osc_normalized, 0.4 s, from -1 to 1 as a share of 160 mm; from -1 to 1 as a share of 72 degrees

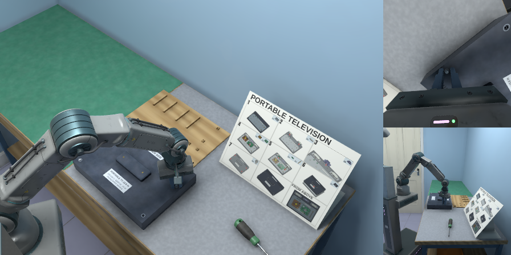R 109 -529 66, -1 1 -100, 7 100 0, 16. Base. Camera -691 -348 1286, 63 -19 -75, -29 -96 -1

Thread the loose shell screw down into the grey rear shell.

[-0.001, -0.001, 0.000, 0.004, -0.003, 0.673, 0.71, 0.000, 0.000, 0.000]
